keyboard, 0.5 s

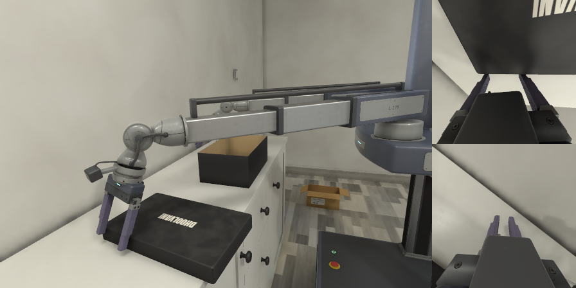R -108 295 1159, -64 76 4, -13 -16 98, 20. L -257 325 472, -33 93 -17, 82 20 -53, 67. Camera 357, -1 25 97, 100 6 0

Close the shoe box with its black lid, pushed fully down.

L> d28 w58 e9
